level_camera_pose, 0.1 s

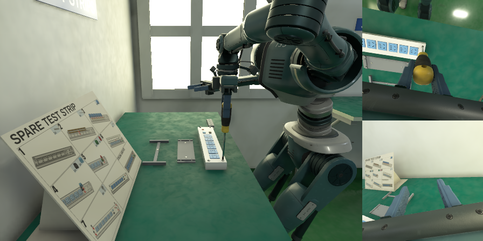R 60 197 1181, -90 6 -44, -44 2 90, 58. L 142 201 735, 0 100 -1, -5 -1 -100, 32. Base. Camera 402, 0 30 96, 100 0 0
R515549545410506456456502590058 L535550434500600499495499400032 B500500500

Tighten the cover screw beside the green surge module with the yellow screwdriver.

L535549434500600499494499400000
